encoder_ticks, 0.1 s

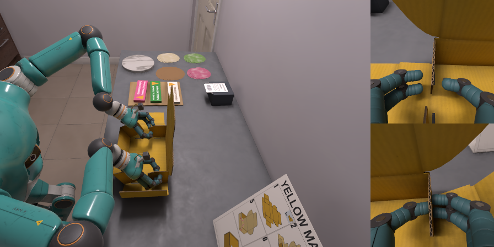R joints 121 66 -89 131 -137 89 18, 566 -155 841, 74 -14 -66, -19 -98 0, 0, tips 0 -9 128, 12 6 130, -12 5 131. L joints 138 61 -107 128 -139 66 15, 574 74 846, 75 -14 -65, -18 -98 0, 28, tips 0 23 130, 12 -22 131, -12 -21 131. Torso joints 315. Base. Camera 495 -587 1537, 23 68 -69, 97 -25 8
3422,2801,1041,3535,491,3066,2248,0,0,-9,128,12,6,130,-12,5,131,3614,2746,828,3503,470,2799,2217,28,0,23,130,12,-22,131,-12,-21,131,315,0,0,2048

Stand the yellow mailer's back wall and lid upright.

3418,2799,1037,3533,490,3063,2249,0,0,2,120,12,-3,127,-12,-9,120,3598,2733,821,3485,451,2791,2223,21,0,20,130,12,-17,131,-12,-16,131,315,0,0,2048
